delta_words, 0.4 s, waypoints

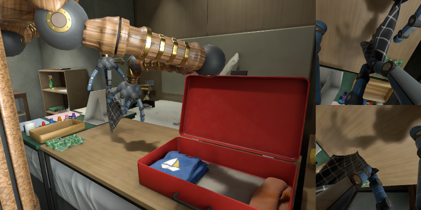R -194 276 1091, -30 90 31, -46 15 -88, 0, tips 0 -3 181, 116 0 177, -2 11 184, -116 0 177. L -306 161 1225, -1 100 0, 40 0 -92, 0, tips 0 11 182, 116 0 177, -1 -7 182, -115 0 177. Base. Camera 502, -1 23 97, 100 4 0

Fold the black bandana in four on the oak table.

R right 18 up 19 near 5 tipnear 5 ccw 1 tipright 5t500520489i500500500m502468481r500500500 L right 1 down 5 near 1 ccw 11t500476486i500500500m501530482r500500500 B500500500
